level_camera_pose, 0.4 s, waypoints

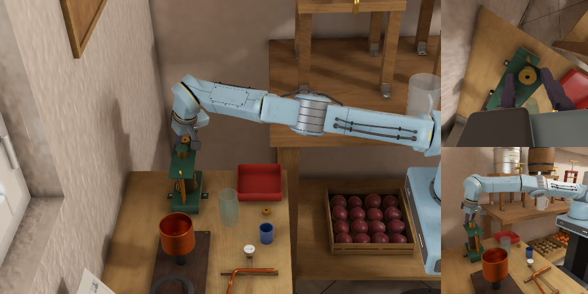R -181 1053 1353, -25 96 16, 79 10 61, 40. Camera 1224, -4 62 78, 100 6 0
R455763588475596516579510561040

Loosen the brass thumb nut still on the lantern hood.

R454762592472595513595530488040
